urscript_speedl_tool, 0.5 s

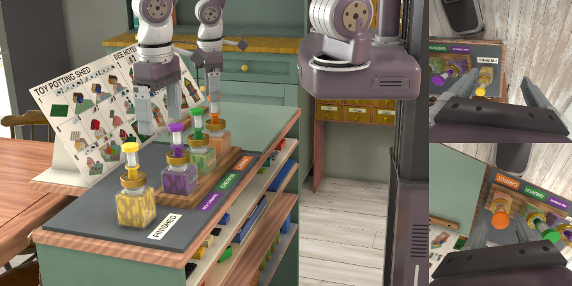R -25 466 1590, 1 100 0, 18 0 -98, 56. L -123 380 1128, -1 100 0, -48 0 -88, 94. Base. Camera 1534, -2 36 93, 100 4 0

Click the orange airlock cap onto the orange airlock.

speedl(in_tool([0.154, -0.005, -0.101, 0.00, -0.01, 0.00]), a=5) # right
rq_move(102) # right
speedl(in_tool([0.001, -0.001, 0.000, 0.00, 0.00, 0.00]), a=5) # left
rq_move(0) # left
set_base([0.000, 0.000, 0.000])
